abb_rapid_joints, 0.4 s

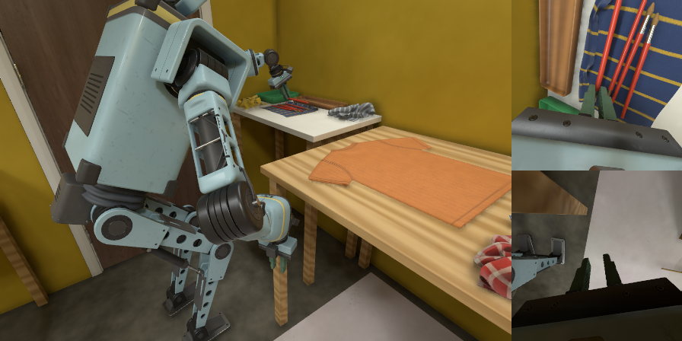R joints -1 48 -20 110 27 -59 13, 195 -367 462, 1 1 -100, 34 -94 0, 24. L joints 111 16 -64 54 60 -78 -64, 751 150 853, 39 -11 -91, -91 10 -40, 8. Torso joints 321. Base. Camera -227 -842 1127, 54 72 -44, 78 -62 -6
T_ROB_R: MoveAbsJ [-1.1,48.0,-19.8,109.8,27.0,-59.4,12.8], vmax, fine, tool0;
T_ROB_R: g_MoveTo 24.3;
T_ROB_L: MoveAbsJ [110.7,16.1,-64.5,54.3,60.1,-77.6,-63.5], vmax, fine, tool0;
T_ROB_L: g_MoveTo 8.2;
Set_torso [321.4];
Set_base [0.0,0.0,0.0];

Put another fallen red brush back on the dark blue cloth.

T_ROB_L: MoveAbsJ [109.4,15.6,-64.6,52.9,59.5,-75.8,-64.3], vmax, fine, tool0;
T_ROB_L: g_MoveTo 6.5;
Set_base [-0.1,0.0,0.0];
